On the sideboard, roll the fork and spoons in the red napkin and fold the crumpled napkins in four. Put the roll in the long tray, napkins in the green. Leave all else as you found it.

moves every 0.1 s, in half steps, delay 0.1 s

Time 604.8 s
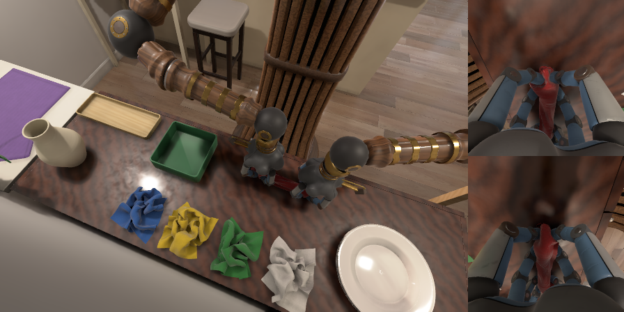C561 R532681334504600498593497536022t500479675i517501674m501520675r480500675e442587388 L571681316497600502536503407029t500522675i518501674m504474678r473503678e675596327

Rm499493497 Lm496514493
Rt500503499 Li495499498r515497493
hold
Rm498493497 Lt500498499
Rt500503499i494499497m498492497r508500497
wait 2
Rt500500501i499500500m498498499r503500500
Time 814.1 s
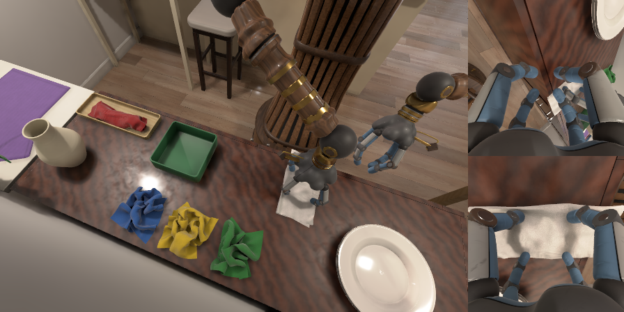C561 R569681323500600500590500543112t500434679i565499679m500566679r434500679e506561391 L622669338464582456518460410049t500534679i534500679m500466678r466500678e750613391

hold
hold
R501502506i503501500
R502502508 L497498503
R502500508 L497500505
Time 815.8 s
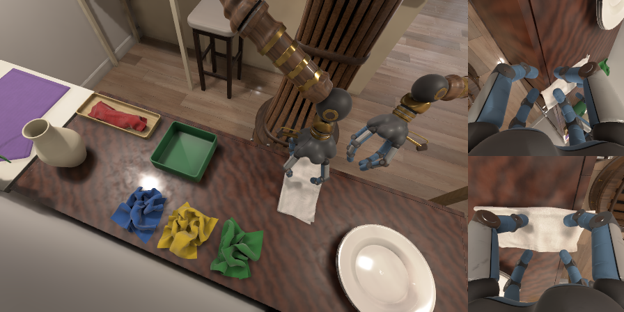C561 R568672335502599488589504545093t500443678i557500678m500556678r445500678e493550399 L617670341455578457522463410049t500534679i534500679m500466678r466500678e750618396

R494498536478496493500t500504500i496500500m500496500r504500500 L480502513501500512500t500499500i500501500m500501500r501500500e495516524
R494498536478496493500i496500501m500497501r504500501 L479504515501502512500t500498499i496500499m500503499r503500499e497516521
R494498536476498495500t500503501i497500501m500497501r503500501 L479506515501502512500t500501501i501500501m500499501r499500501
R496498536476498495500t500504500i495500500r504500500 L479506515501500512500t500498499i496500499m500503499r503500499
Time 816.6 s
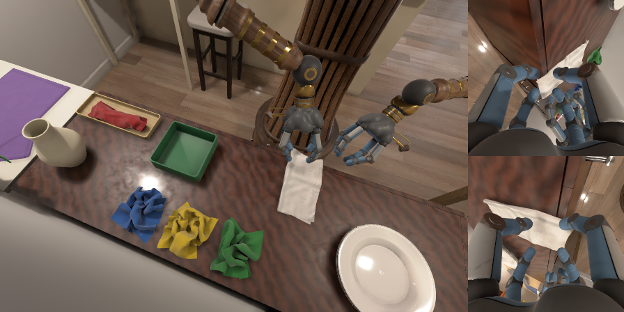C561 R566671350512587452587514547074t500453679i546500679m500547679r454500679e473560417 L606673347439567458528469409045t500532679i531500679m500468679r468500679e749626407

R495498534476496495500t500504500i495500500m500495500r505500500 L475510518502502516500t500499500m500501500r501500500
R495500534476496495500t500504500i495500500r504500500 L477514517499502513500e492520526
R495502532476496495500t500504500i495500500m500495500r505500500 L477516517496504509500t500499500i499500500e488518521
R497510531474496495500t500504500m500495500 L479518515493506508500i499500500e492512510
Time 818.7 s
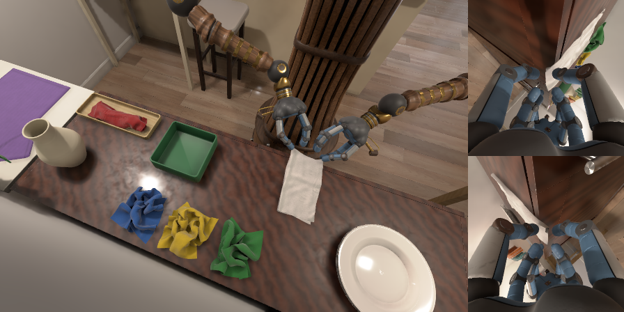C561 R569681364528552419582530548042t500468678i529500677m500530677r471500677e463603461 L592683355424551461526470408040t500530678i530500678m500470678r470500678e743634416

R498500480t500501500i498500500m500498500r502500500 L487502489t500496498i493500497m500507497r506500497
R494498481t500499501i502500501m500501501r498500501 L490500484498500500500t500501501i501500501m500499501r499500501
R493494485t500502499i497500499m500497499r503500499 L492498483t500500502i501500502m500499502r499500502
R494492491t500501501i500500501m500500501r500500501 L495492489t500501501i501500501m500500501r500500501
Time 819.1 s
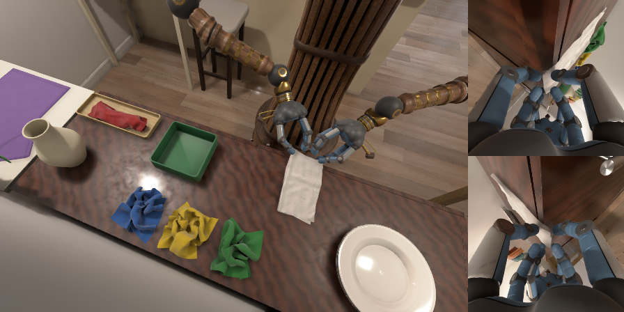C561 R569682359528552419582531548043t500468678i530500678m500531678r470500678e464602457 L588684352424551461526469409033t500527677i525500677m500475677r474500677e740636413

R498490498t500501500i499500500m500499500r501500500 L499488494t500499500i499500500m500501500r501500500
R497492505t500504499i494500498m500494498r506500498 L502488498t500497499i497500499m500503499r503500499
R495496505t500504500i496500500m500496500r504500500 L504488501t500495498i493500497m500507497r507500497
R495500505t500504501i497500501m500497501r503500501 L506492501t500497501i497500501m500503501r503500501
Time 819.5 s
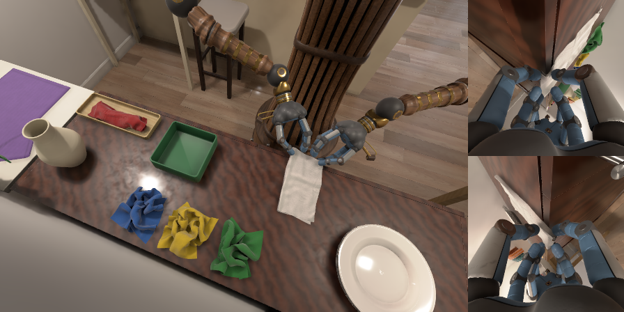C561 R568680358528552419582531548039t500470678i528500678m500529678r472500678e463601457 L588682350423551461526469409034t500527678i526500678m500474678r473500678e740635411

R495502505t500503501i498500502m500498502r502500502 L508496500t500499500i498500500m500502500r502500500
R495504505t500504500i496500501m500496501r503500501 L508500500t500496499i495500498m500505498r505500498
R495504505t500503498i496500498m500496498r504500498 L506502501t500492496i489500495m500511495r511500495
Rt500506497i492500496m500491496r509500496 L504502501
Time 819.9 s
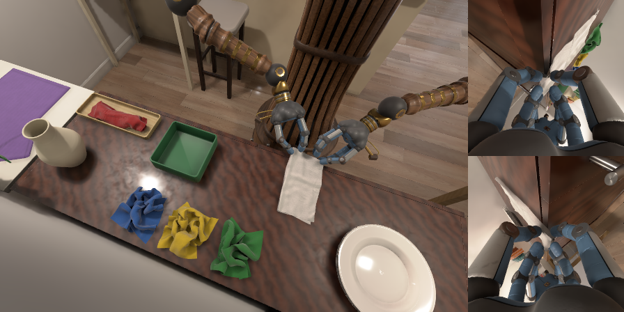C561 R566681359528552419582531548030t500475679i525500679m500525679r476500679e463600459 L589681350423551461526469409026t500523678i522500677m500478677r478500677e741634410

R498500502t500501500i498500499m500498499r502500499 L502502502
Rt500502500i496500499m500496499r504500499 L502500502
Rt500504498i493500497m500493497r506500497 Lt500499500
Rt500506497i491500496m500491496r509500496
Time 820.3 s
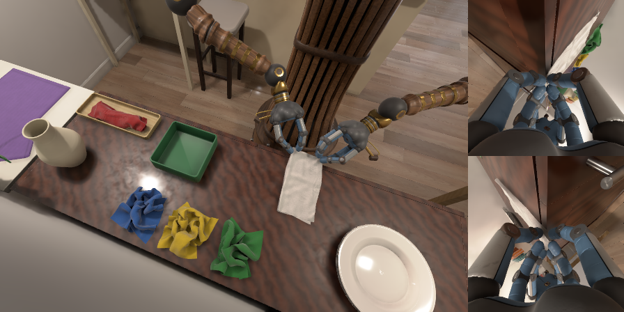C561 R566681359528552419582531548021t500479678i520500677m500520677r481500677e463601459 L590682350424551461526469409010t500516675i513500674m500487674r487500674e742634411

Lt500499500
Li498500500m500502500r501500500
Lt500499500
Ri498501499m501498499r501500500 Lr502500500
Rt500499501i499501500m501499500r499500501 Lr501500500
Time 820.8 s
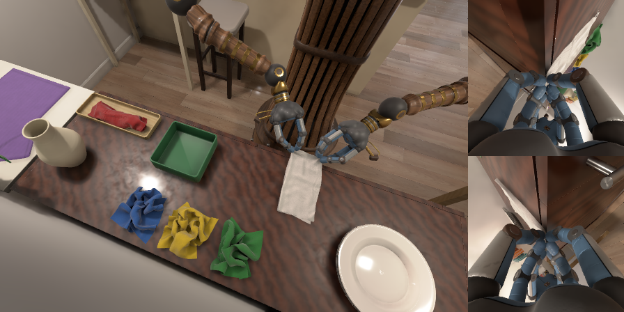C561 R566681359528552419582531548010t500484675i513499675m500514675r488499674e463601459 L590681350423551461526469409009t500516676i513500674m500488674r488501674e742633411

Ri500501500m501500500 Lt500500501i501500501m500499501r499499501
Rt500499501i500501501m501500501r498501501 Lt500501502i503500502m500497502r497499502
Rt500498501i502501501m500502501r497501501 Lt500502501i504500502m500496502r496499502
Rt500498502i503500502m500503502r496500502 Lt500502501i503500502m500497502r497500502
Rt500498502i503500502r496500502 Li503500502r497500502
Rt500498501i503500502m500503502r497500502 Lt500501501m500498501
Lt500504502i505500502m500495502r495500502
hold
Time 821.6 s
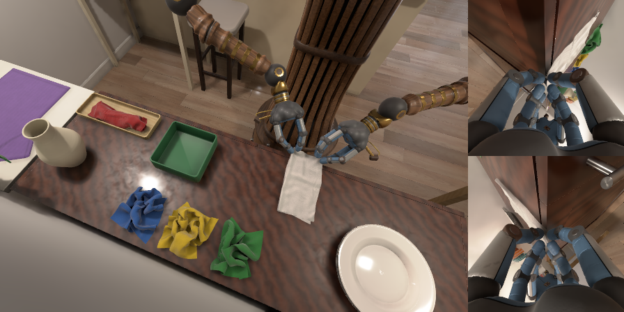C561 R566681359528552419582531548016t500481678i517500677m500517677r483500677e463601459 L590681350423551461526469409016t500518678i517500678m500483677r483500677e742633411

Rt500498501i504500501m500504501r496500501 Lm500496501
Ri504500501 Lt500501500
Rr496500501
Rr498500501
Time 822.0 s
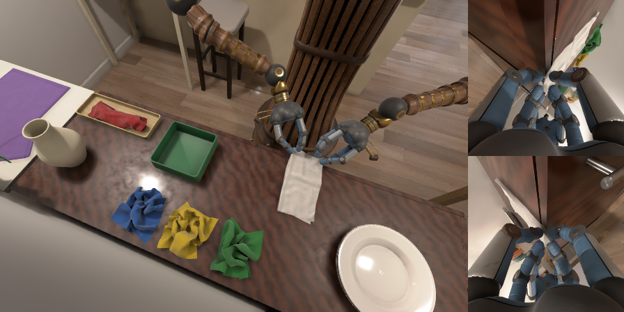C561 R566681359528552419582531548022t500479678i520500678m500520678r480500678e463601459 L590681350423551461526469409024t500522679i521500679m500479679r479500679e742633411

hold
R502500502t500499500i501500500m500501500 Li501500500m500499500r499500500
L501500504
R503500503t500497500i503500500m500503500r498500500 L504502507t500502500i503500500m500498500r497500500
R506502507 L506504509m500498500e504502509
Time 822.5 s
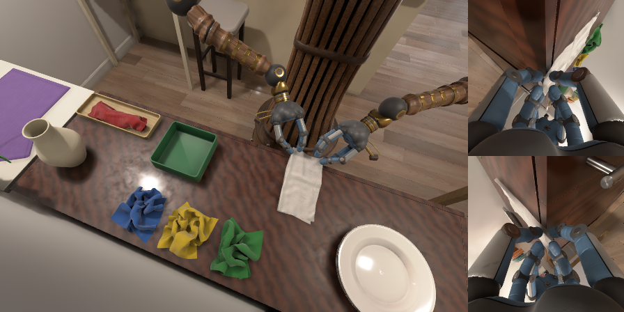C561 R566681359528552419582531548025t500478679i522500679m500522679r478500679e463601459 L590682350423551461526469409025t500522679i522500679m500478679r478500679e742633411

R508504508t500496500i505500500m500505500r495500500 L508506510t500504500i504500500m500496500r496500500e505502511
R510504506t500497500 L513506511e508498508
R513504501t500496500i504500500m500504500r495500500 L514504509t500504500i504500500m500496500r496500500e510494506
R516502497t500496500i504500500m500504500r496500500 L512502508t500503500m500497500e509492504
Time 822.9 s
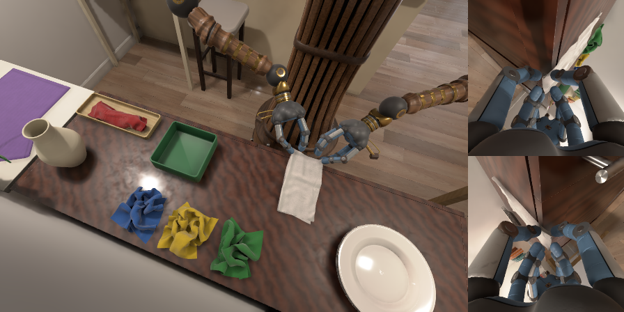C561 R568682360528552419582531548033t500474679i526500678m500526678r474500679e463602459 L592683352423551461526469409032t500526679i526500679m500475679r475500679e743634414

R517498492t500496500i504500500m500504500r496500500 L512502506t500503500i503500500m500497500r497500500e507494503
R514498489 Le504496501
R508498488 L503500503
R499496488
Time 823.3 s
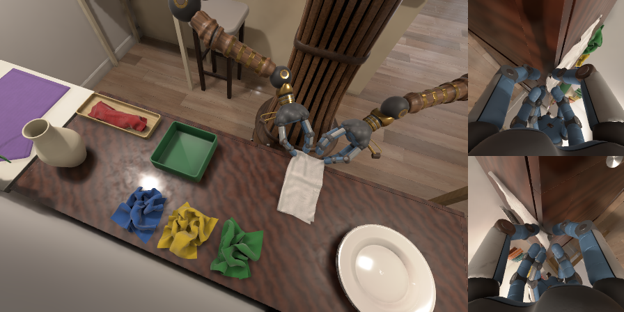C561 R571683358528552419582531548042t500469679i531500678m500531678r469500679e465604456 L594684353423551461526469409039t500529679i529500679m500471679r471500679e745632415

R494496491
R493498497t500503499i496500499m500496499r505500498 L500498502
R494500501t500506497i491500496m500491496r509500496
R493500506t500508497i489500495m500489495r512500495
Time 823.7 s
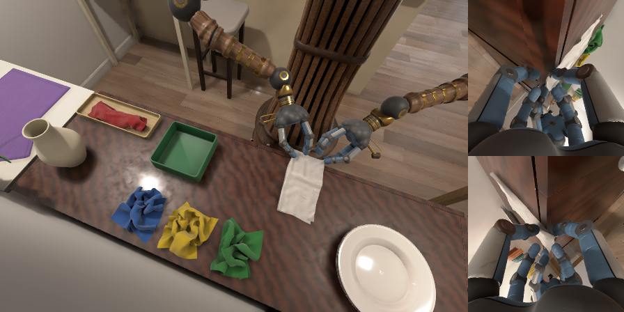C561 R570682356528552419582531548041t500469678i530500678m500530678r470500678e466603455 L594684353424551461526469409039t500529679i529500679m500471679r471500679e745632415

R493500508
R493500508
R495500505t500502500i497500500m500497500
Rr502500500
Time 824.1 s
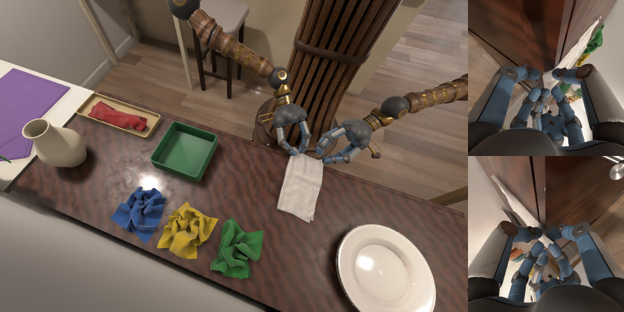C561 R568683357528552419582531548023t500477676i520500674m500520674r481500674e465603457 L594684353423551461526469409039t500529679i529500679m500471679r471500679e745632415

R500498502t500502500
Ri498500500m500498500r502500500
R498498502t500502499i498500499m500498499
Rt500502499i497500499m500498499r502500499
Rm500498500r502500500
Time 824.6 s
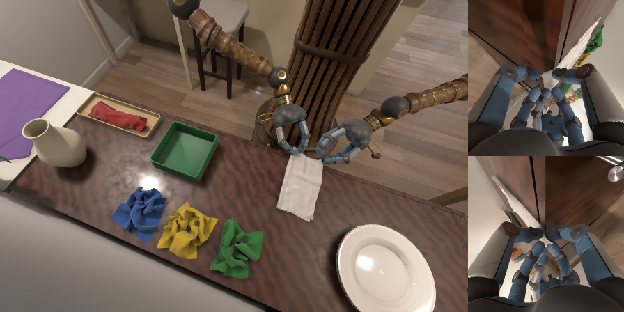C561 R568683357528552419582531548018t500480675i517500674m500517674r484500674e464603457 L594684353423551461526469409039t500529679i529500679m500471679r471500679e745632415

hold
Rt500501500
hold
Rt500501500i499500500m500499499r501500499
Rt500501500
Rm500499500r501500500
Rt500501500
Ri499500500m500499500r501500500
Rt500501500
Rt500501500i498500500m500498500r501500500
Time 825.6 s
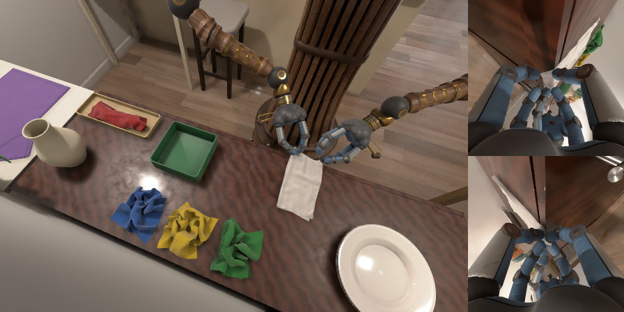C561 R568683357528552419582531548012t500483675i514500674m500514674r487500673e464603457 L594684353423551461526469409039t500529679i529500679m500471679r471500679e745632415

Rr501500500
Rt500502500r502500500
Rm500498499
Ri498500500
Rt500502500m500497499r502500500
Ri497500499 Li501500500m500499500r499500500
R500498502
R500496502t500502499i496501499m501496499r503500499 L499500504t500502500i503500500m500497500r497500500
R498494502 L495500505498502502500i502500500
R498492502t500503499m501496498 L493500508t500504500i504500500m500496500r496500500
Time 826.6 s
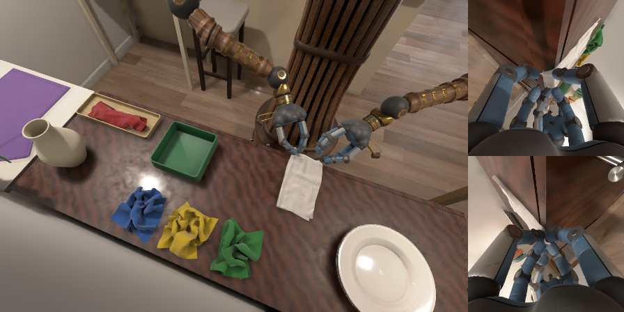C561 R568682357528552419582531548009t500485676i513499675m499513675r489500674e464602457 L594684353423551461526469409042t500530679i531500679m500469679r469500679e745632415

R498490500 L493502508t500504500
R500490500i496501498m501495498r503500499 L493502508498500500500t500504500i504500500m500496500r496500500
R500490502i495500498 L493502508497500503500t500504500i504500500m500496500r496500500
R500492502 L492500510t500504500i504500500m500496500r496500500
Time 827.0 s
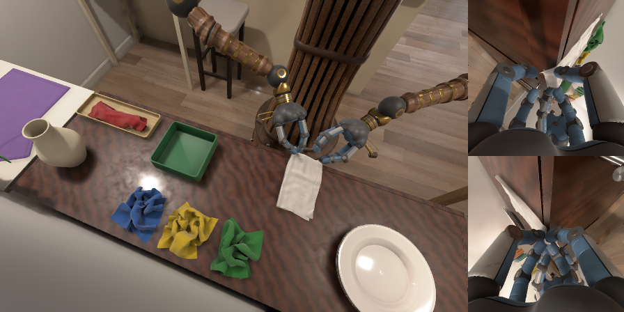C561 R568680357528552419582531548008t500485676i513500675m499513675r490500674e464601457 L592684355422549461526468409051t500535679i535500679m500465679r465500679e744634416

Rt500504498 L492500510498502500500t500504500i505500500m500495500r495500500
R500498500m501495497r503500498 L492502508496502501500t500503500
L491502504t500504500i504500500m500496500r496500500
R500498502 L490500500498500502500i503500500
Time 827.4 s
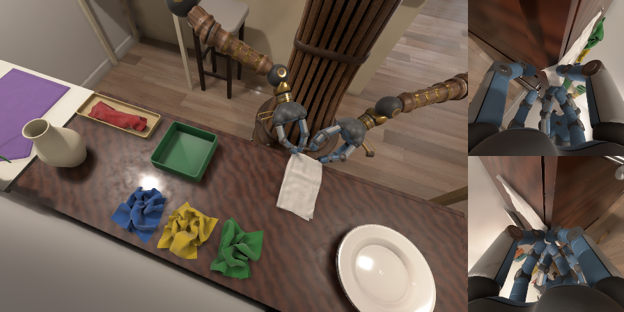C561 R568680357528552419582531548008t500485676i513499676m499513676r490500674e463600457 L590685356421548460525466409060t500540679i540500679m500460679r460500679e743635418

L488500492
L487498487
L484498483
L484498485t500499500i499500500
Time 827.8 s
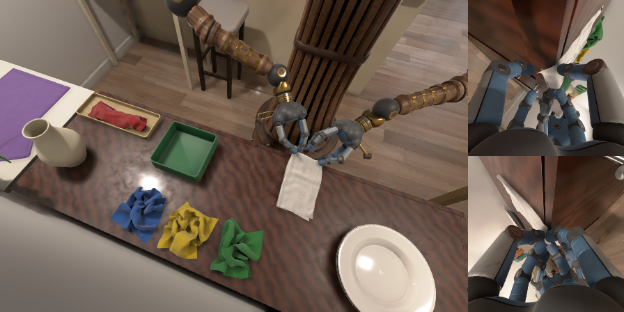C561 R568680357528552419582531548008t500485676i513499676m499513676r490500674e463600457 L587685354421547460526466409065t500542679i542500679m500458679r458500679e741637416

L487496487
L492496490t500497500i497500500m500503500r503500500
L499496494t500497499i496500499m500504499r504500499
L502494498t500499500i499500500m500500501r501500500
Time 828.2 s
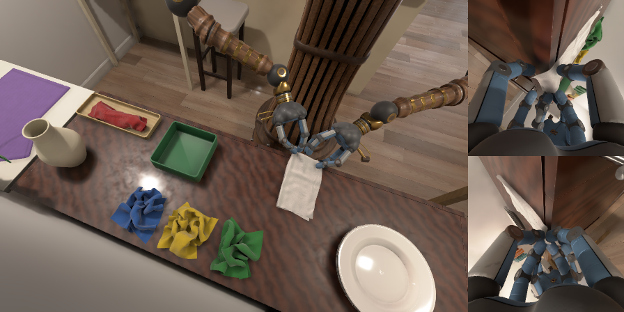C561 R568680357528552419582531548008t500485676i513499676m499513676r490500674e463600457 L585685351421547460526466409062t500540679i540500679m500459679r460500679e738637413

L502492500t500496500i496500500m500504500r504500500
L502494502t500498499i497500499m500503499r503500499
L504494501t500494498i491500497m500509497r508500497
L504494501t500497500i497500500m500503500r502500500
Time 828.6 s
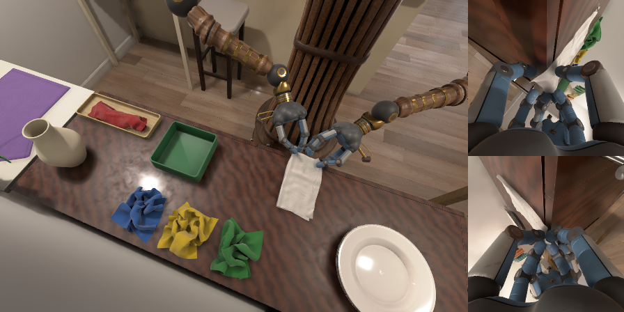C561 R568680357528552419582531548008t500485676i513499676m499513676r490500674e463600457 L585684350421547460526466409055t500537678i537500678m500462678r463500678e738637412

L504496501i498500501m500502501r501500501
L504496501t500498501i499500502m500501502r504500502
L506496501t500497501i497500501m500503501r502500501
L506498501t500496500i496500500m500504500r504500500
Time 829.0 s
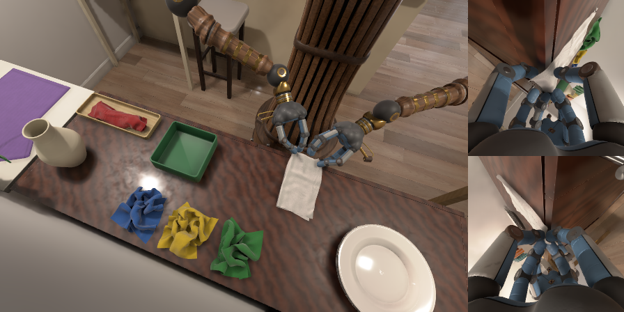C561 R568680357528552419582531548008t500485676i513499676m499513676r490500674e463600457 L586683350421547460526466409047t500533678i533500679m500466679r467500679e739636412

L506498501t500496500i495500500m500505500r505500500
L506500501t500495500i495500500m500505500
L507500503t500496500i495500500m500505500r504500500
Lt500496500i495500500m500505500r505500500
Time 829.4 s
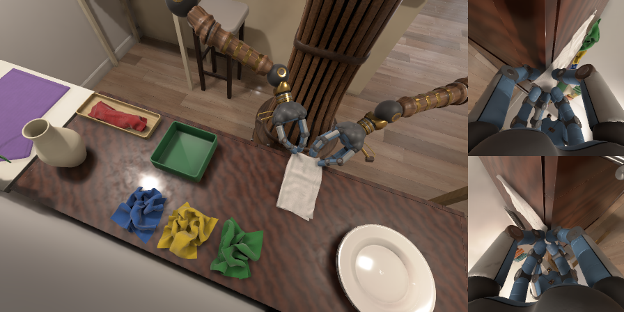C561 R568680357528552419582531548008t500485676i513499676m499513676r490500674e463600457 L587683350421547460526466409036t500528679i528500679m500472679r472500679e740635412

Lt500499499i497500499m500503499r503500499
Lt500495498i493500497m500507497r507500497
Lt500497500i498500500m500502500r502500500
L502498502t500499500i497500499m500503499r503500499
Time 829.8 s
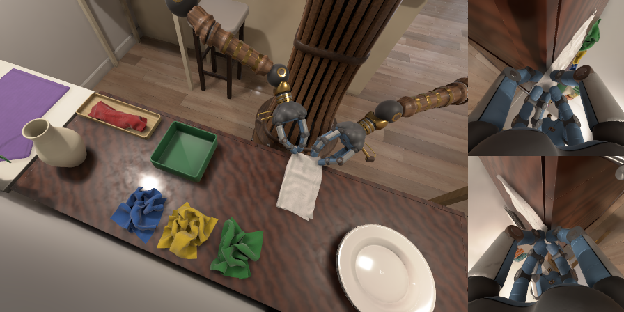C561 R568680357528552419582531548008t500485676i513499676m499513676r490500674e463600457 L588683350421547460526466409029t500525678i523500678m500476678r476500678e741635412

Lt500497499i494500498m500506498r506500498
Lt500501501i501500501m500499501r498500501
Lt500498499i498500499m500502499r501500499
Lt500496498i495500497m500505497r505500497
Lt500494497i491500496m500509496r509500496
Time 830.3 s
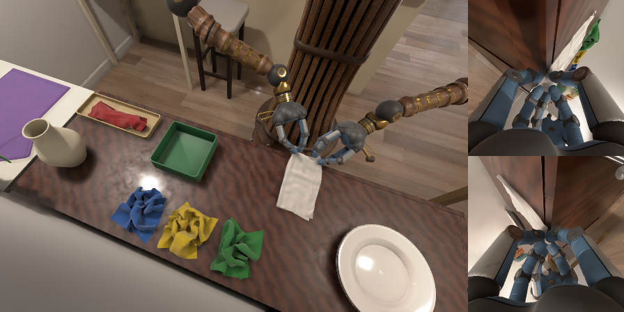C561 R568680357528552419582531548008t500485676i513499676m499513676r490500674e463600457 L588683350421547460526466409023t500522678i520500678m500480678r479500677e741635412

Lt500495498i493500497m500507497
hold
Lt500499500i499499499m500501499r501500500
Lt500501501i501499501m501499501r498500502
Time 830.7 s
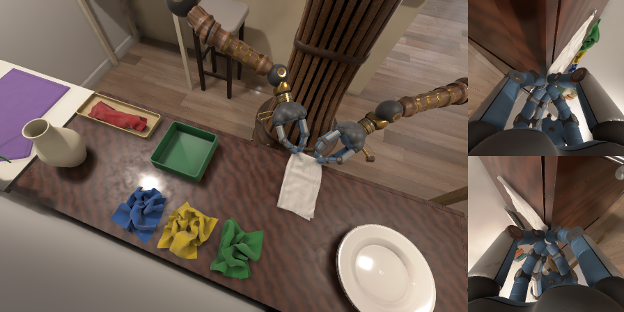C561 R568680357528552419582531548008t500485676i513499676m499513676r490500674e463600457 L588683350421547460526466409011t500516675i513501674m499486674r487500674e741635412

Lt500502501i502499501m501498501r497500502
Lt500498499i497499499m501503499r502500499
Lt500497499i495500498m500505498r504500498
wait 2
Lt500498499i496499498m501504498r502500499
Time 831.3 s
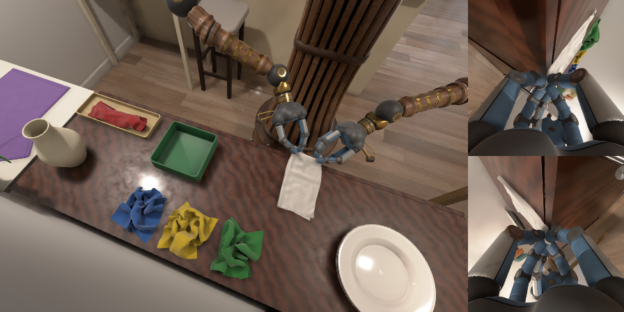C561 R568680357528552419582531548008t500485676i513499676m499513676r490500674e463600457 L588683350421547460526466409010t500516676i513501675m499487675r487500674e741635412

hold
Lt500497499
Lr502500499
hold
Lm501505498r503500499
Li495499498
R500496500 L500498500502500500500
R500494498503500497500 L500494498503500497500
R497490497509500496500 L499486494509500496500t500497499
R496484493515500495500 L498480492515498493500
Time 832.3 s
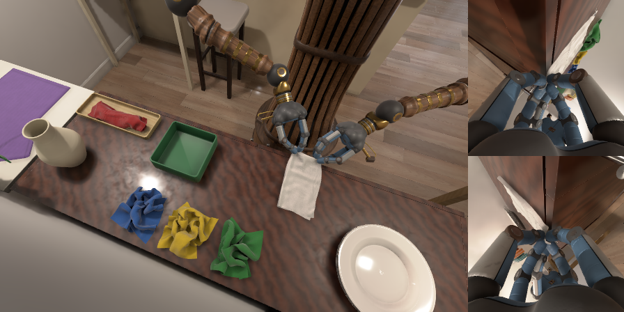C561 R568679357528552420583529548008t500485676i513499676m499513676r490500674e463599456 L588682350421548461525467409009t500515676i513501675m499487675r489500674e741634410

R497478488519500494500 L496476491519498492500r503500499
R497474486523500493500 L495472487521500491500t500497498i494499497m501506497
R497472484525502492500 L495470487522500489500
R497472484525502492500 L495470487522498489500
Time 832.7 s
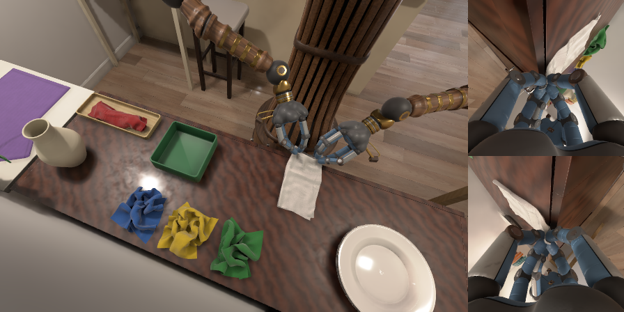C561 R567676355531560426584520551008t500485676i513499676m499513676r490500674e461586446 L587679348424556466525477406009t500515676i513500676m499487675r489500674e740628397

R495474485525500492500 L495470485522498489500e482460428
R494474483523500493500 L494470483522500489500e480456427
R494474481523500493500 L494472481522500489500
R493476479523500493500 L494474481522500489500
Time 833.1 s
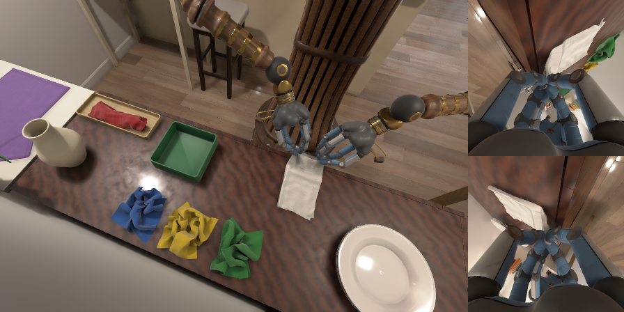C561 R566670351534572440585503552008t500485676i513499676m499513676r490500674e463565434 L586672344431569478524494403009t500515676i512501675m499487675r489500674e737618381

R493476479521500493500 L493474479520500489500
R494478481521500495500 L491474479520498489500
R492478481523500495500 L491476479522498489500
R491482477523500493500 L491478477522500489500
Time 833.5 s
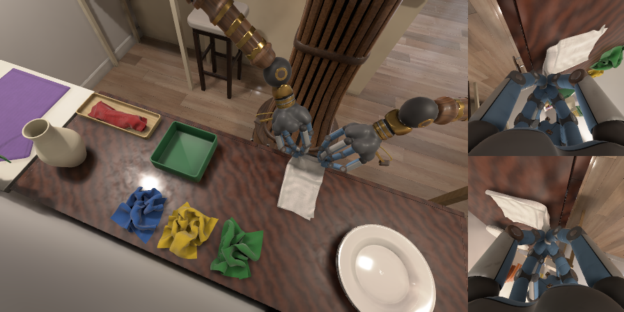C561 R564666346538579452585490551008t500485676i513499676m499513676r490500674e470543423 L584667339437577490525508404008t500515676i512501675m499487675r489500674e731607367

R492484475521500493500 L492482475520500487500
R492486475520500496500 L490484474518500490500
R495488477514500497500 L491488479515500493500
R498490484507500496500e558464467 L495494489509500494500
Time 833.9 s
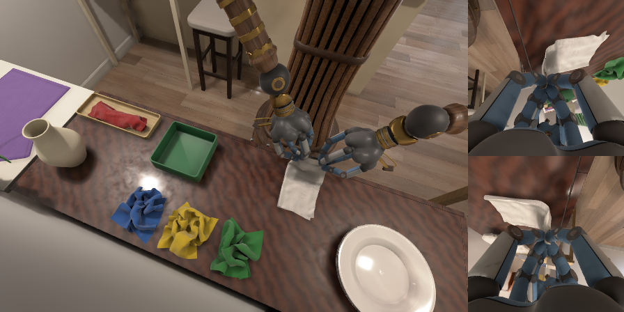C561 R563663341542584466585477548008t500485676i513499676m499513676r490500674e488520409 L583663334444583503527521406008t500515676i512501675m499487675r489500674e723598356

R495496495506500499500e533486480 L497494495505500497500
R492500502506498501500e520496487 L497496495503500497500
R497496497506498499500e508504492 L495496495503500497500
R497496495506500499500e501508496 L496496493505500497500
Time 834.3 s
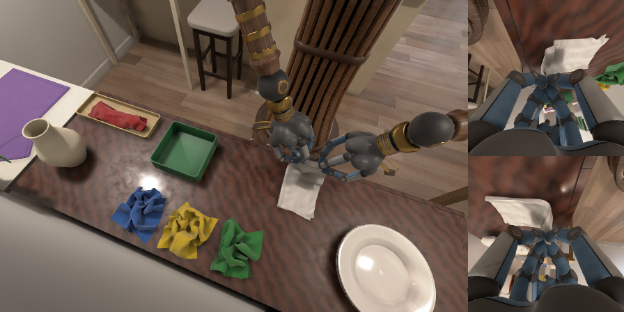C561 R562662339544585470584473547008t500485676i513499676m499513676r490500674e496514405 L582662331447584508528526407008t500515676i512501675m499487675r489500674e720595353

R494498493508502500500e499510496 L496496491507500496500
R493496485512502497500e502514491 L493494485511500493500
R491492477515500495500e506516488 L491492477514500491500
R491492477515500495500e506518488 L490492475514500491500
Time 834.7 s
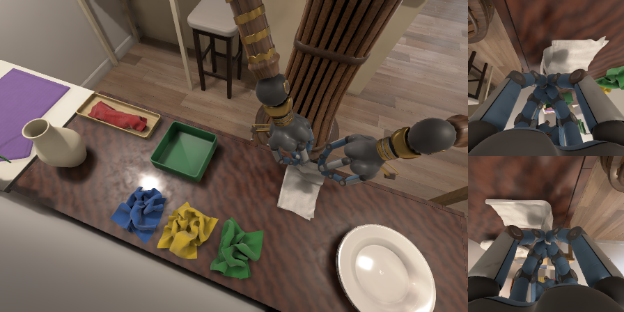C561 R561661336545586476584469545008t500485676i513499676m499513676r490500674e496515404 L581661329450585513529531409008t500515676i512501675m499487675r489500674e716593350

R492494483514500497500e504520489 L491492479513500493500
R496494491508500498500 L493494489509500496500
R499496496504500499500 L497496495505500497500
L498496500
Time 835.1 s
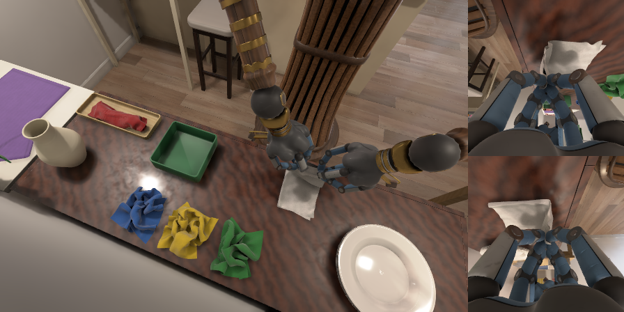C561 R560660332547587485583462542008t500485676i513499676m499513676r490500674e497518403 L579660324455586522530538413008t500515676i512501675m499487675r489500674e709591346

R500498502
hold
hold
R498500498502500498500e493520497 L500500498
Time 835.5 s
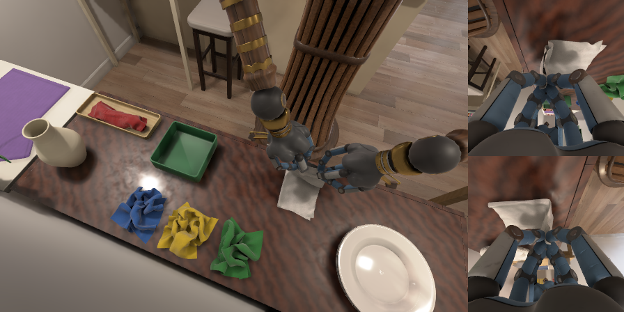C561 R560660332547587485583462541008t500485676i513499676m499513676r490500674e497518402 L579660324455586523531539413008t500515676i512501675m499487675r489500674e708590346

R497502495503500497500e489526498 L497502495504500499500
R493506489506500499500e494532493 L493506489507500496500
R495508485510500498500e497538488 L493508485509500494500
R491510479511500495500e495550487 L491510479511500493500
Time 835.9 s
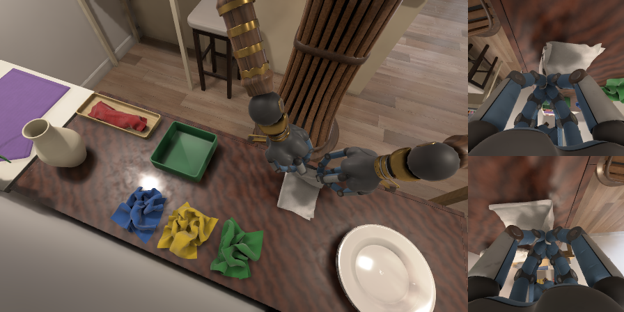C561 R559661330548587488582460540008t500485676i513500676m499513676r490500674e496521402 L579661322456586525531541414008t500515676i512501675m499487675r489500674e705591345

R490512475513500495500e495558487 L490510475511500493500
R490512474513500495500e495566487 L488512476513500493500
R490512475513500495500e500568484 L488512476513500493500
R490512475513500495500e503570485 L489512478513500493500
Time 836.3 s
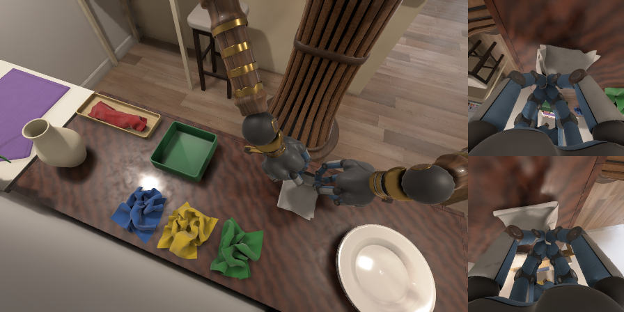C561 R557664324552585498580452535008t500485676i513500676m499513676r490500674e494532400 L576664316461585535534548419008t500515676i512500675m499487675r489500674e696591342

R491514477514500497500e508574482 L491512477513500493500
R491516477514500497500e513576483 L491516477511500493500
R493516477511500495500e513580485 L491518479509500494500
R494518481511500495500 L492518481509500496500
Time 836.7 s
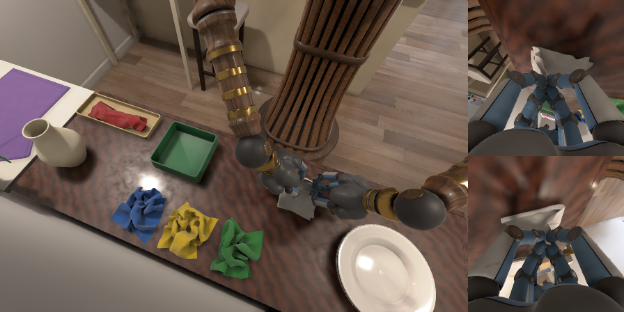C561 R555667318555583507579446530008t500485676i513500676m499513676r490500674e495546397 L574668311466583543536554424008t500515676i512500675m499487676r489500674e685591340

R492520481510500498500e527576482 L492518481509500496500
R494522481510500498500e528582488 L492520481509500494500
R494522483510500498500e537580483 L492522481507500494500
R494520483508500498500e547568479 L492520483507500494500
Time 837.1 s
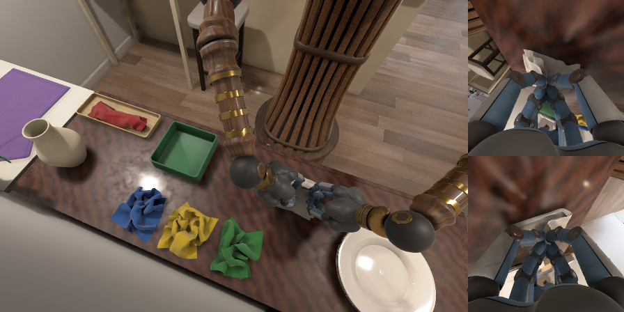C561 R553671314557581514577442526008t500485676i513500676m499513676r490500674e499561395 L573672307468581549538559428008t500515676i512500675m499487676r489501674e672592340

R495518487508500498500 L495516487507500494500
R498514492506500499500 L496512491505500497500
R499510494504500499500 L497510495503500497500
R497504497 L499506496
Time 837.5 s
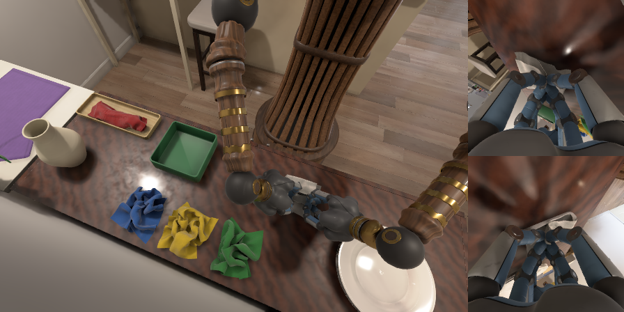C561 R552676311558579519576439522008t500485676i513500676m499513676r490500674e507572391 L571676303471579554540562432008t500515676i512500675m499487676r489501674e660592341

R500502500502500500500 L500502500500500498500
hold
hold
hold
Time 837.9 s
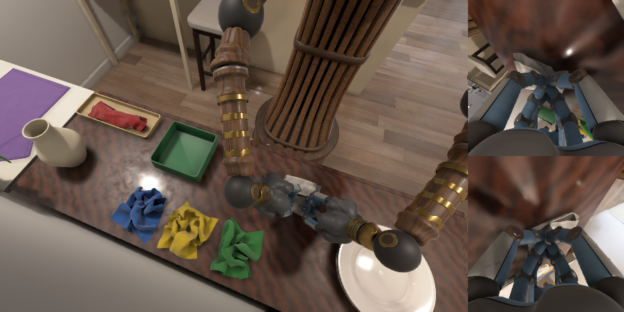C561 R552677310558579521576438521008t500485676i513500676m499513676r490500674e511575390 L571677303472579555540562432008t500515676i512500675m499487676r489501674e655592342

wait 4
R501496506
hold
L501498504
hold
